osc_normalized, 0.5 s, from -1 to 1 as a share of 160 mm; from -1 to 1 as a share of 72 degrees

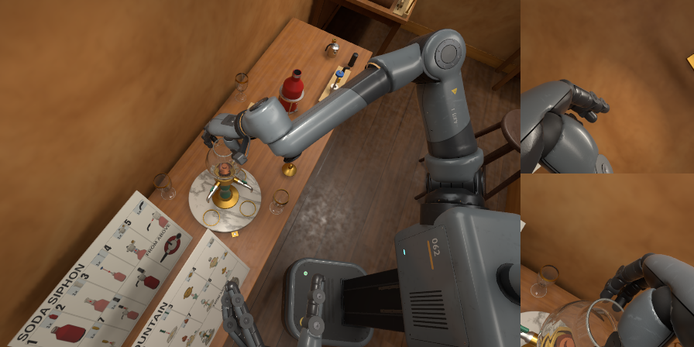R 608 -288 378, 0 1 -100, 88 -47 -1, 55, tips 16 10 123, 27 82 125, 6 81 124, -14 43 57. L 478 56 616, 20 -98 7, -98 -20 -2, 96, tips 17 13 122, 29 -106 123, 6 -107 125, -18 -107 121. Base. Camera 537 84 1012, -5 -44 -90, -99 -10 10

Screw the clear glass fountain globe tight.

[-0.005, -0.006, -0.002, -0.002, -0.001, 0.662, -0.20, 0.008, -0.013, 0.005, 0.002, 0.001, 0.000, 0.000, 0.015, 0.000, 0.000, -0.009, 0.053, 0.002, -0.003, 0.001, 0.000, 0.000, 0.000, -1.00, 0.000, 0.000, 0.000, 0.000, 0.000, 0.000, 0.000, 0.000, 0.000, 0.000, 0.000, 0.000, 0.000, 0.000, 0.001]
